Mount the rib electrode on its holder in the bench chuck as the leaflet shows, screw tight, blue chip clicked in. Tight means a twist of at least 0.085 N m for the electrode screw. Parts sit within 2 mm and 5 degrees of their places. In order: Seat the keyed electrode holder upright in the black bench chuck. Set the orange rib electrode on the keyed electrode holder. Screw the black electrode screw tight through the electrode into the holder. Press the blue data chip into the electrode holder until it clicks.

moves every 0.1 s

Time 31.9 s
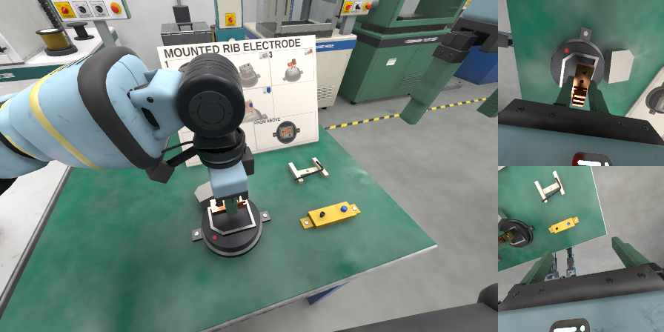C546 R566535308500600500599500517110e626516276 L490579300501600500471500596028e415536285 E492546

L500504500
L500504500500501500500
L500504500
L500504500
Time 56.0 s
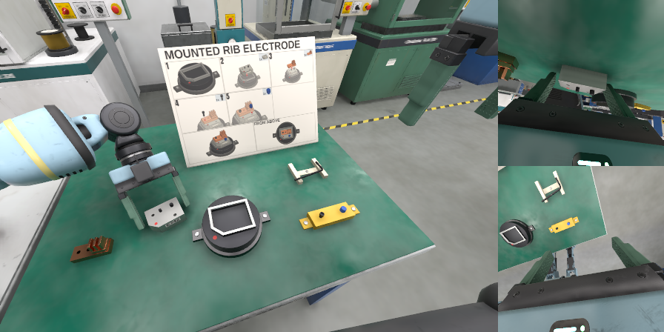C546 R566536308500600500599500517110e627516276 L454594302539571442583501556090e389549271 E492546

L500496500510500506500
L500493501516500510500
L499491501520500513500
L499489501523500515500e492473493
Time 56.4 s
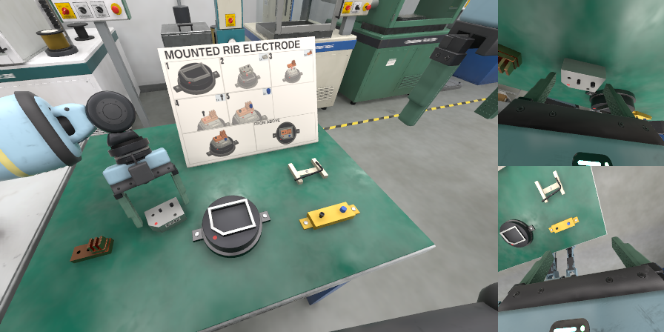C546 R566536308500600500599500517110e627516276 L454591302526589462582500557090e386542268 E492546

L499488501524500516500e494470493
L499487501524500516500
L500488502521500514500
L500492501515500510500
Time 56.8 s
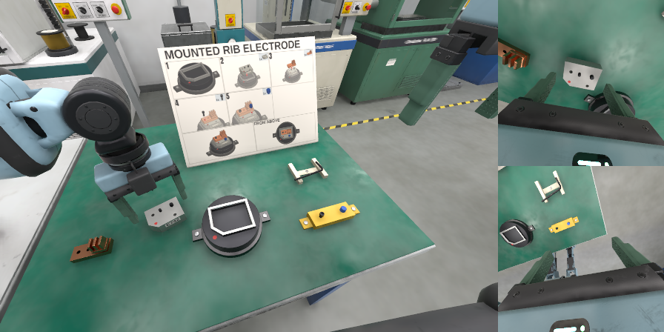C546 R566535308500600500599500517110e627516276 L453586303505600493582500557090e384531266 E492546

L500494501510500506500
L499497501505500504500
hold
hold
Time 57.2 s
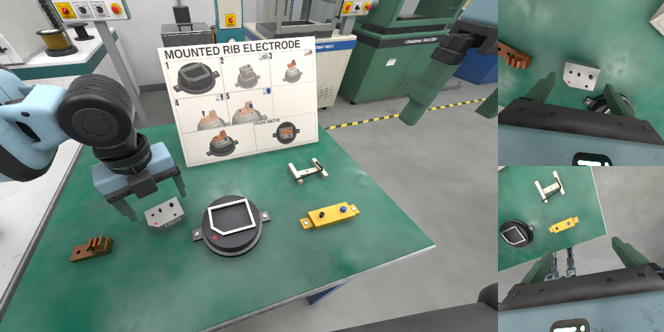C546 R566535308500600500599500517110e627516276 L453585303500600500582500557090e385528266 E492546

hold
hold
L501509498
L501518498
L500521498
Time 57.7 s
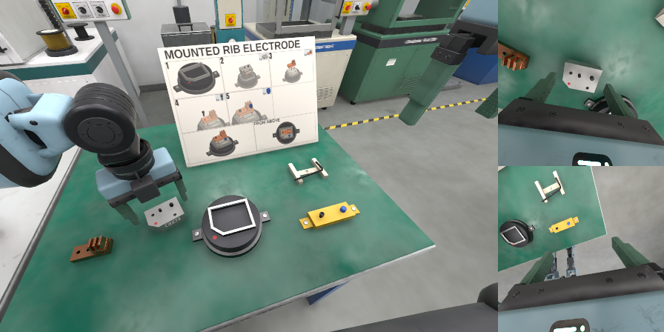C546 R566535308500600500599500517110e627516276 L453589302500600500582500557090e385530267 E492546

L500519499e500506501
L500514500
L500507500
L499503500
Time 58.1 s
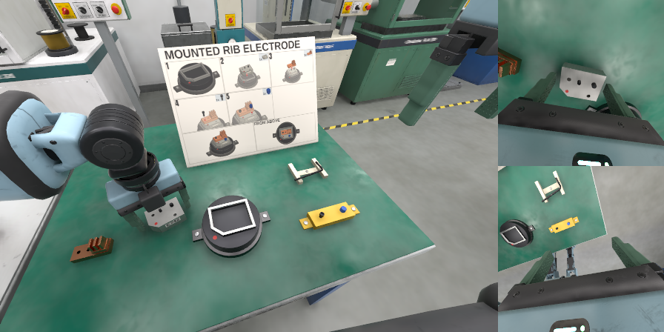C546 R566536308500600500599500517110e627516276 L453595302500600500582500557090e385533267 E492546

hold
hold
L500500500500500500460
L500500500500500500460
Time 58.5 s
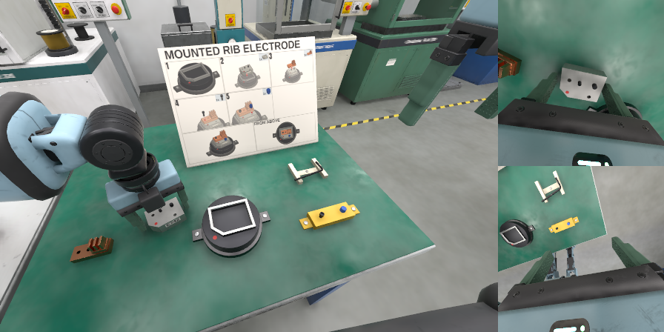C546 R566536308500600500599500517110e627516276 L453595302500600500582500557078e385533267 E492546

L500500500500500500460
L500500500500500500460
L500500500500500500490
L500500500500500500490
L500500500500500500490
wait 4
L500492500
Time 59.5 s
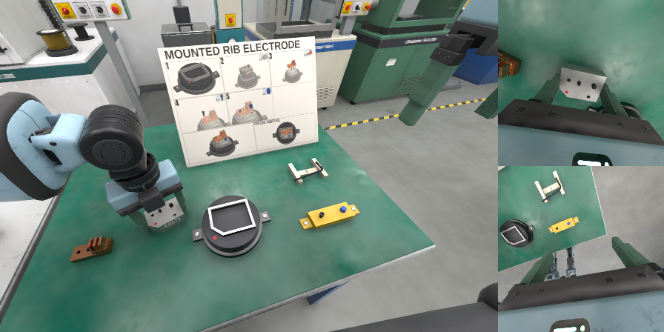C546 R566536308500600500599500517110e627516276 L453595302500600500582500557072e385533267 E492546

L501482500
L504471500
L510466499501502500500
L524469497500506500500e517483510
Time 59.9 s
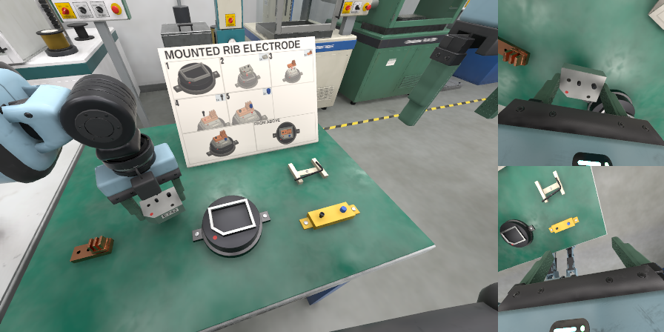C546 R566536308500600500599500517110e627516276 L456583302500600501584500555072e386528267 E492546

L538477496500509500500e527483517
L547485495500511500500e534487521
L549490494500511499500e537491521
L547493494500511499500e537494519
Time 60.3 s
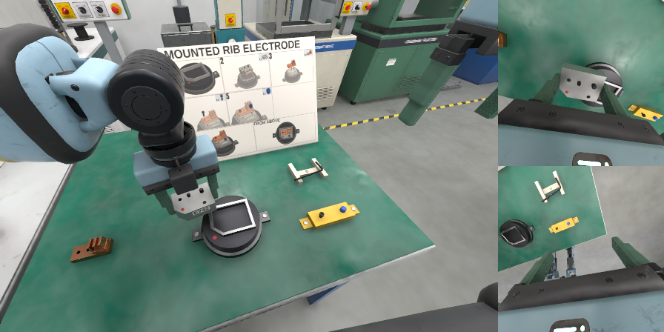C546 R566536308500600500599500517110e626516276 L476577300500600500591500541072e399523275 E492546

L544494494501511499500e535496516
L535499495501509500500e530500513
L526504497500506500500e523500509
L515509498500503500500
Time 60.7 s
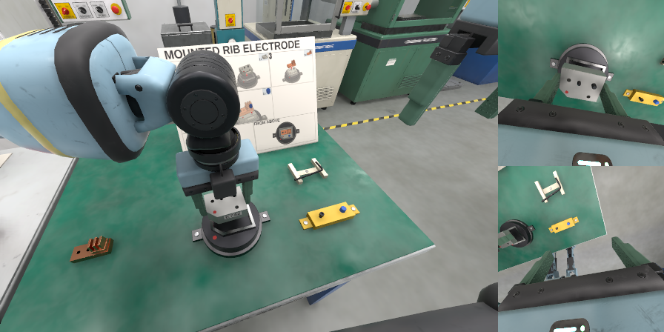C546 R566536308500600500599500517110e626516276 L489578298500600500595500530072e413522281 E492546

L507511499500502500500
L502508500
hold
L500500500
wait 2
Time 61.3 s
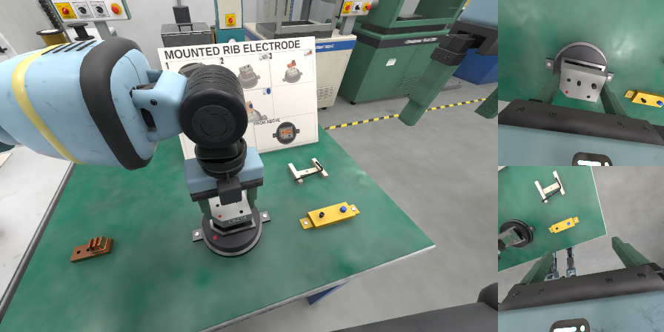C546 R566536308500600500599500517110e627516276 L490581298500600500596500529072e414523283 E492546

L500500500
L500502499
L500504499
L500504500499500500500
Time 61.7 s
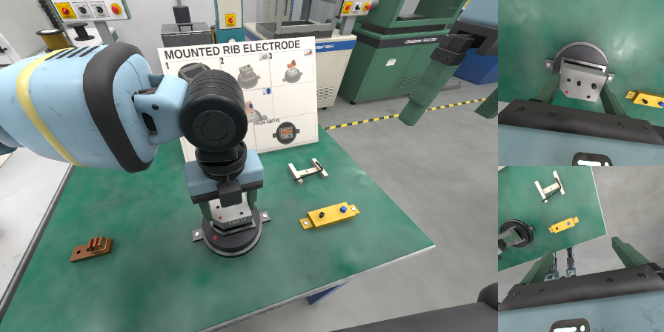C546 R566536308500600500599500517110e627516276 L490582298500600500596500529072e414524283 E492546

L500504500
L500504500
L500505499
L500505499
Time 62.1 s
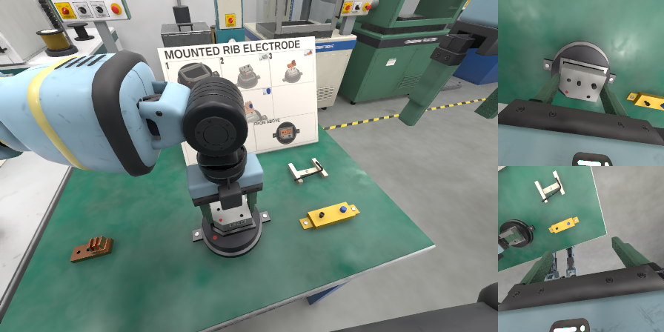C546 R566536308500600500599500517110e627516276 L490584298500600499596500529072e414525283 E492546

L500504500
L500504500
L500505500
L500504500
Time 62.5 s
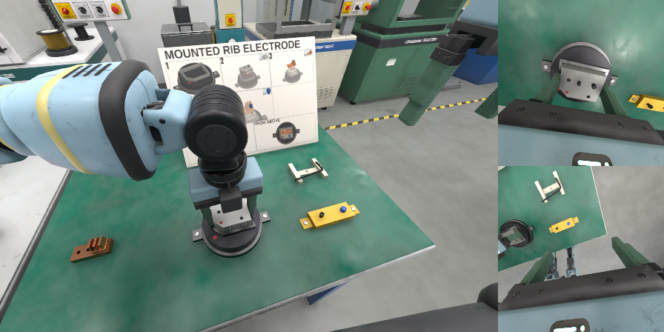C546 R566536308500600500599500517110e627516276 L490586298500600499596500529072e414527283 E492546

L500503500
hold
hold
L500499500500500500500
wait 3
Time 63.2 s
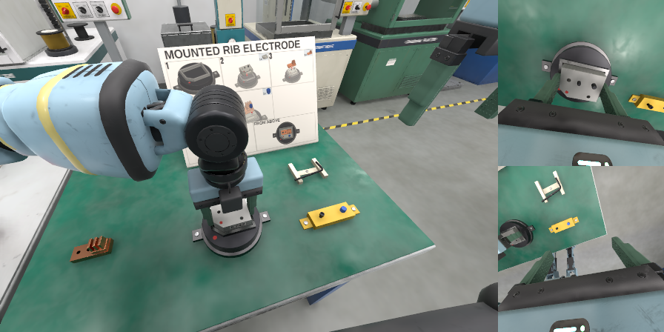C546 R566536308500600500599500517110e627516276 L490586298500600500596500529072e415527283 E492546

L500500500500500500512
hold
hold
hold
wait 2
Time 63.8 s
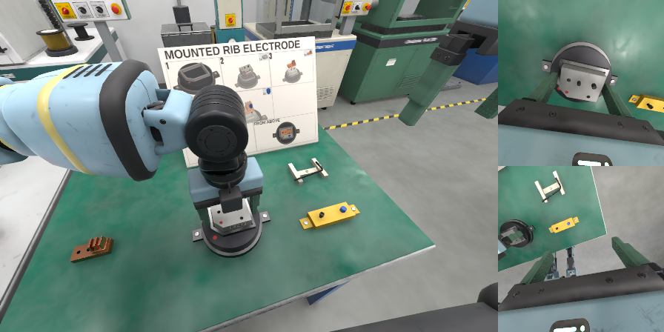C546 R566536308500600500599500517110e627516276 L490586298500600500596500529084e415527283 E492546

L500492500500500499500
L499482500
L493472499500496500500
L484468497499489500500
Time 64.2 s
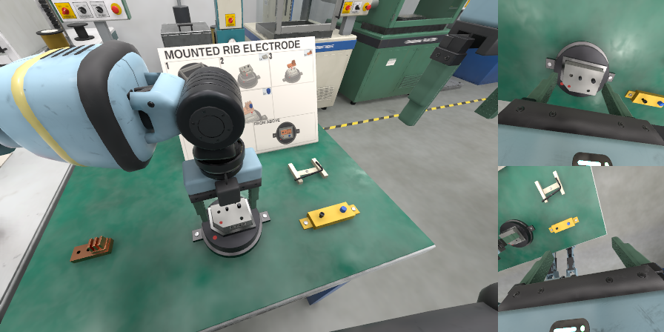C546 R566536308500600500599500517110e627516276 L489579298501600500595499531084e413524282 E492546

L468477494499479500500e470485484
L454491491500470500500e459490478
L447499490500465500500e453496473
L447500490499464500500e454499470
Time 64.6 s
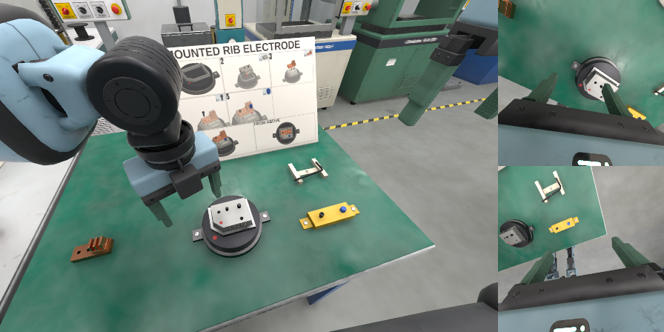C546 R566536308500600500599500517110e627516276 L472574294501600500575499566084e397520273 E492546

L446500490499464501500e455499466
L447500490499465501462e458502464
L447500490499465501500e460504461
L447501490500465501500e463504458
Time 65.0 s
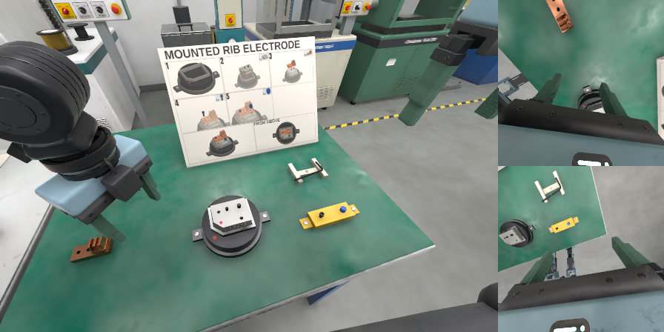C546 R566536308500600500599500517110e627516276 L449573290501600500531500595064e379520257 E492546

L448501490500466501500
L451502491499467501500
L459507492499473500500
L471512494500481500500
